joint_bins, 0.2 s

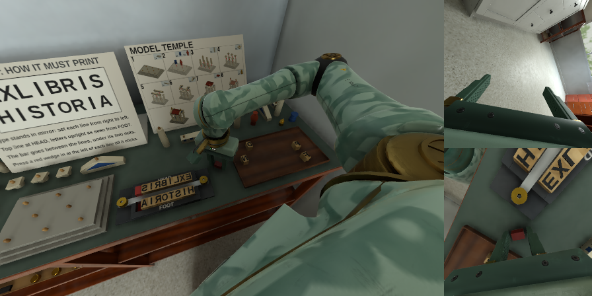R joints 99 53 -95 131 114 -104 -8, 400 -199 823, -1 -1 -100, 87 50 -1, 35. L joints 2 8 33 23 -4 -80 48, -98 413 401, -86 11 -49, -28 70 65, 110. Torso joints 206. Base. Head -38 51. Camera 186 -47 1233, 49 -39 -78, -62 -79 0

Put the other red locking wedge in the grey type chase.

128 128 128 128 128 128 128 0 128 128 128 128 128 128 128 255 128 128 128 128 128 128
